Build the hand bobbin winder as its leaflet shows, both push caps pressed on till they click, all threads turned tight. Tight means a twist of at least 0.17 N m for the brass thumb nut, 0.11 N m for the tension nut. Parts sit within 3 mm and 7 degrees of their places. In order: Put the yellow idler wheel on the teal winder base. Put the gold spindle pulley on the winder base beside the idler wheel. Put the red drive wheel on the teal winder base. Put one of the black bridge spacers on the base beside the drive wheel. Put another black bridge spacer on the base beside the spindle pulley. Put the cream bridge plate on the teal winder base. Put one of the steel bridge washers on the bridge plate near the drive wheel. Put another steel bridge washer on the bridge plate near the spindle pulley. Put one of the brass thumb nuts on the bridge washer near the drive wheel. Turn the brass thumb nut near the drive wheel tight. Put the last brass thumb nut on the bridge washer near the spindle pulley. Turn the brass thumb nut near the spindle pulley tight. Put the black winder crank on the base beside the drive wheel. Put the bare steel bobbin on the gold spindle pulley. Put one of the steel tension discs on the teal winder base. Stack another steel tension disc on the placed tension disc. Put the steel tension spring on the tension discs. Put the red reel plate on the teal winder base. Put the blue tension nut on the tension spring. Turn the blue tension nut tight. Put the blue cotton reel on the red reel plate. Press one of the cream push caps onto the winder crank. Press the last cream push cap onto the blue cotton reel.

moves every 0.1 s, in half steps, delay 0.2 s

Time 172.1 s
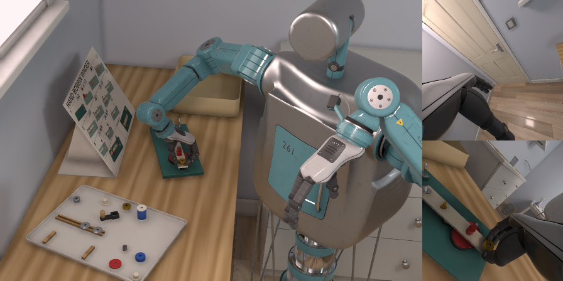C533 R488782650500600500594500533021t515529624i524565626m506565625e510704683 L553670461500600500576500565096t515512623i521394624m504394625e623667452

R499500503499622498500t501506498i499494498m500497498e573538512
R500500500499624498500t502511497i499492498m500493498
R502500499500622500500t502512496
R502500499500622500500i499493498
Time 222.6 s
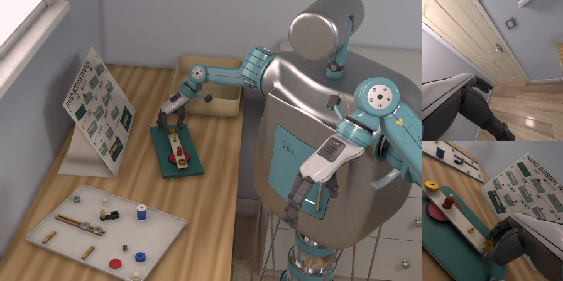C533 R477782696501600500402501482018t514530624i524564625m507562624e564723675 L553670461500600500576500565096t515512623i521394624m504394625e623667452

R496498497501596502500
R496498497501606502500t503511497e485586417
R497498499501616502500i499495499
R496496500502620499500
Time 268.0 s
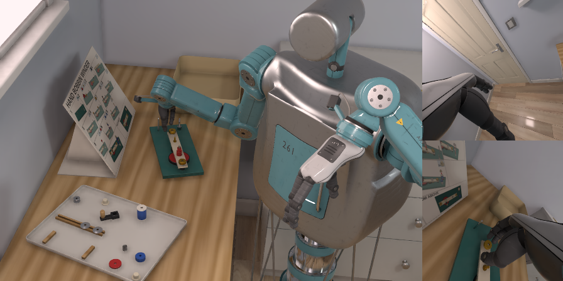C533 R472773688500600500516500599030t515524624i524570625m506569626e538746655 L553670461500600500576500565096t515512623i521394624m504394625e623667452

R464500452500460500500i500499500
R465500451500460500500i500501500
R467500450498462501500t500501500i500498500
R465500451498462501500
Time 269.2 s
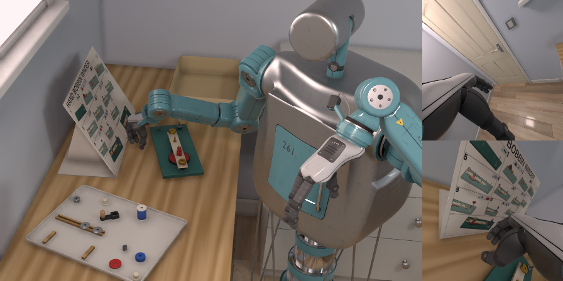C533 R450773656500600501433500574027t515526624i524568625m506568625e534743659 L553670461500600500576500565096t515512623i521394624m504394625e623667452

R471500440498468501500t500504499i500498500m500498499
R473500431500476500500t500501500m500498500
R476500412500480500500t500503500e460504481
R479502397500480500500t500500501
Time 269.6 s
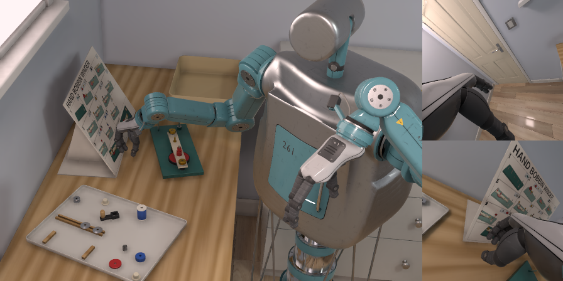C533 R444773645500600500419500558024t515528624i524567625m506567625e531743659 L553670461500600500576500565096t515512623i521394624m504394625e623667452

R479504388498482501500
R479508388498482501500t500499500
R480512387499482498500
R480516387499482498500
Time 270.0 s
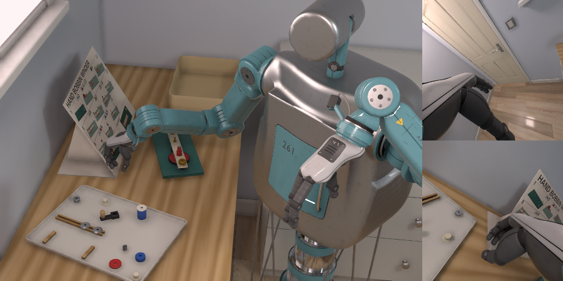C533 R439774620499600500411499545022t515528625i524566625m506566625e519745650 L553670461500600500576500565096t515512623i521394624m504394625e623667452

R481518389498482501500
R482518398498482501500
R488520422498486501500
R491520448498492501500
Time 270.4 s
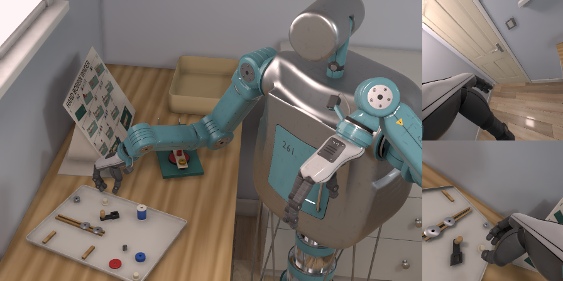C533 R435777597500600500406500533023t515528624i524566625m506566625e511747637 L553670461500600500576500565096t515512623i521394624m504394625e623667452

R497514474
R498506492500498500500
hold
hold
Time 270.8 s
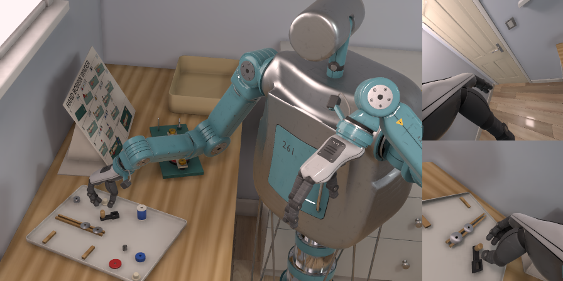C533 R434780590500600500404500529023t515528624i524566625m506566625e510748632 L553670461500600500576500565096t515512623i521394624m504394625e623667452

hold
R498514492e497500499
R494528485498500501500
R496536489
R499534494
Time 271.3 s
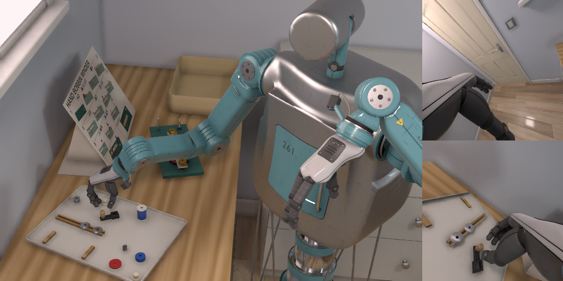C533 R434782589500600500404500529023t515528624i524566625m506566625e510748632 L553670461500600500576500565096t515512623i521394624m504394625e623667452

R502522499
R500508500
hold
Rt500503500i500498500m500497500
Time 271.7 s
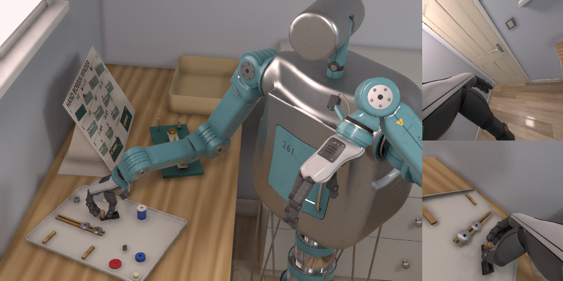C533 R433788588500600499404500529023t515528624i524566625m506566625e511748631 L553670461500600500576500565096t515512623i521394624m504394625e623667452

Rt500505500i500496500m500495500
Rt500505500i500496500m500495500
Rt500505500i500495500m500495500
Rt500505500i500495500m500495500
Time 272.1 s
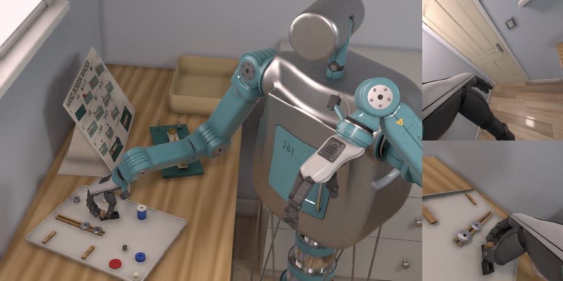C533 R433788588500600499404500529017t515531624i524563625m506562626e511748631 L553670461500600500576500565096t515512623i521394624m504394625e623667452

Ri500495500m500495500
Rt500505500i500495500m500494500
Rt500501500i500498500m500499500
Rt500506498i499498499m500497498
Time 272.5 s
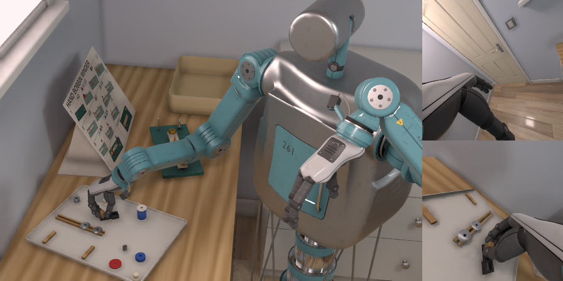C533 R433788588500600499404500529008t515535625i524558626m506557626e511748631 L553670461500600500576500565096t515512623i521394624m504394625e623667452

Rt501512496i498496498m500495497
Rt501516494i498494497m500493496
hold
Ri499493498m499492497
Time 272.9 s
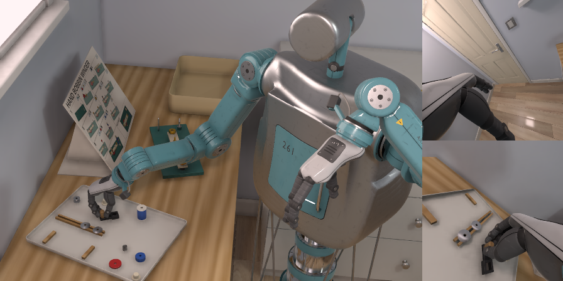C533 R433788588500600499404500529006t516536624i524558625m506557626e511748631 L553670461500600500576500565096t515512623i521394624m504394625e623667452

Rm499492496
hold
hold
R500488500
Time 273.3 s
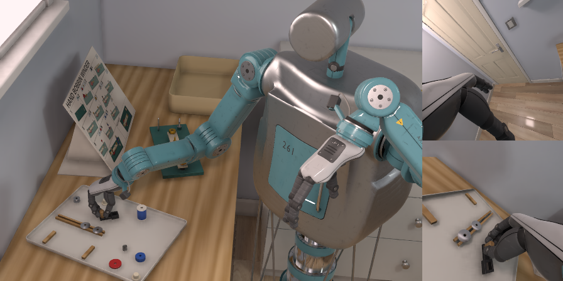C533 R433788588500600499404500529005t516537624i524558625m506556625e511748631 L553670461500600500576500565096t515512623i521394624m504394625e623667452

R500480500
R500484500
R500494500
hold
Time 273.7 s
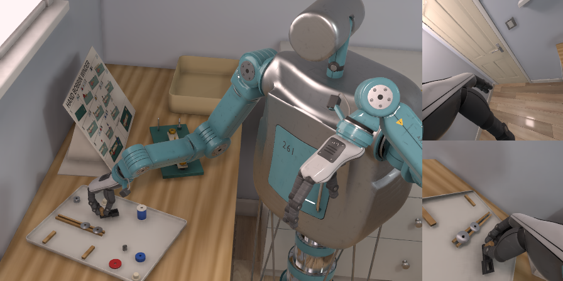C533 R433785588500600499404500529005t516537624i524557625m506556625e510748631 L553670461500600500576500565096t515512623i521394624m504394625e623667452

hold
Re505504493
Re518512474
Re528518459
Re531516453
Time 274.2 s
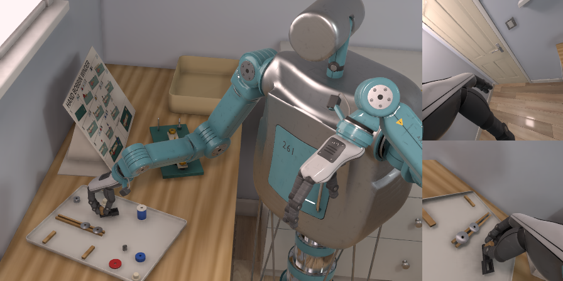C533 R433785588500600499404500529005t516537624i524557625m506556625e512749629 L553670461500600500576500565096t515512623i521394624m504394625e623667452

Re527512458
hold
hold
hold
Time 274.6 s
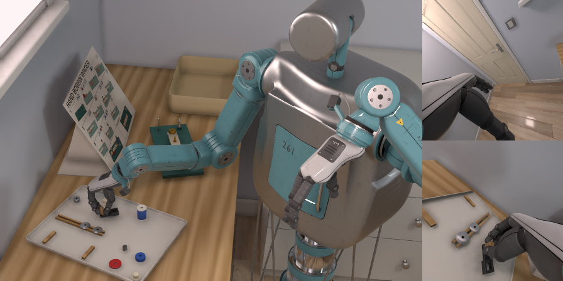C533 R433785588500600499404500529005t516537624i524557625m506556625e517752621 L553670461500600500576500565096t515512623i521394624m504394625e623667452

R507486512502488499500
R515470523502476499500
R523464533500466500500
R526464534500464500500t499513495i498492497m500493497
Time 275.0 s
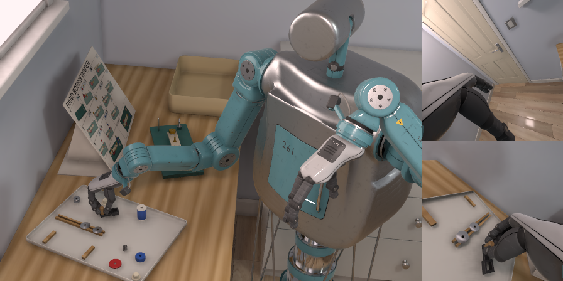C533 R434783590500600500403500524005t516537624i524557625m506556625e517752626 L553670461500600500576500565096t515512623i521394624m504394625e623667452

R528464533500462500500
R528464533500462500500
R527464535500462500500
R527464535500462500500
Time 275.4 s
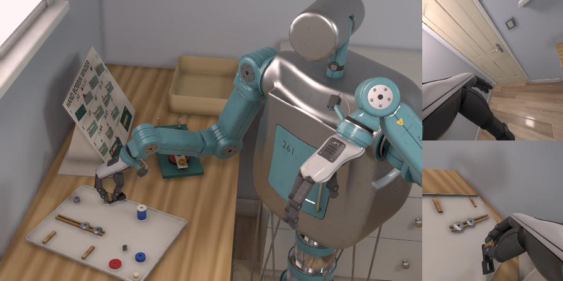C533 R440775597500600500400500497005t515537624i524557625m506556625e521750640 L553670461500600500576500565096t515512623i521394624m504394625e623667452

R526464534499462498500
R526464534499462498500
R527466535500462500500
R527470535502464499500
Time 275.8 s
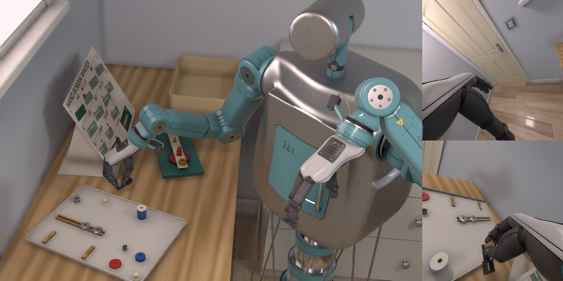C533 R445768604500600500405500470005t515537624i524557625m506556625e523744654 L553670461500600500576500565096t515512623i521394624m504394625e623667452

R527476535502464499500
R526480534499462498500
R526486534499462498500
R526490534500462500500
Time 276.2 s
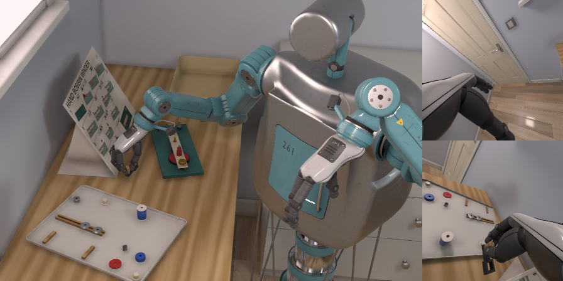C533 R451762611499600501417500445005t515537624i524557625m506556625e526737665 L553670461500600500576500565096t515512623i521394624m504394625e623667452

R526496534500462500500t501514496
R525498532500462500500
R526500534502464499500
R526500534502464499500
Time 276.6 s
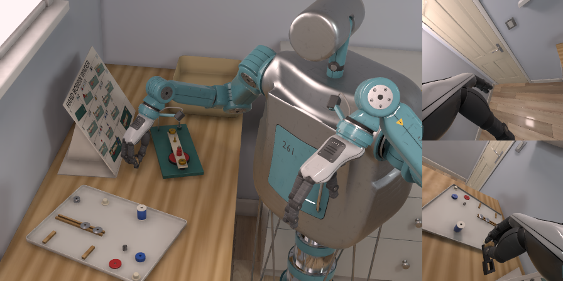C533 R456760618499600500435499424005t515537624i523557625m506556625e530731672 L553670461500600500576500565096t515512623i521394624m504394625e623667452

R526500534499462498500
R526500534499462498500
R527500535500462500500
R526500534500462500500
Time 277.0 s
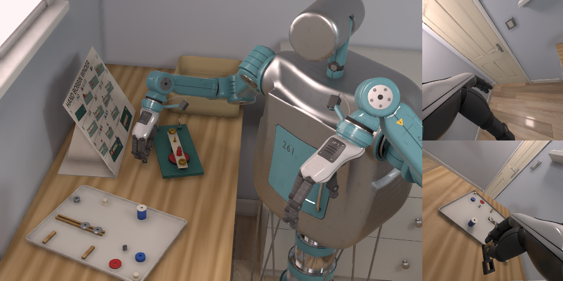C533 R461760624499600500455500411005t515537624i524557625m506557626e532728676 L553670461500600500576500565096t515512623i521394624m504394625e623667452

R526502534500462500500
R526502534502462499500
R527500535502462499500
R528500534502462499500
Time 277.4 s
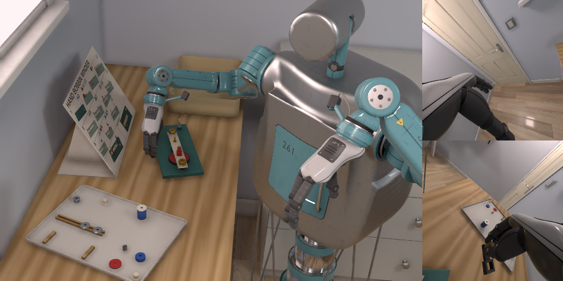C533 R468760633499600499485499401005t515537624i524557625m506557626e534724679 L553670461500600500576500565096t515512623i521394624m504394625e623667452

R527502533500462500500
R526504534500462500500
R526504534502464499500
R526504534502462499500
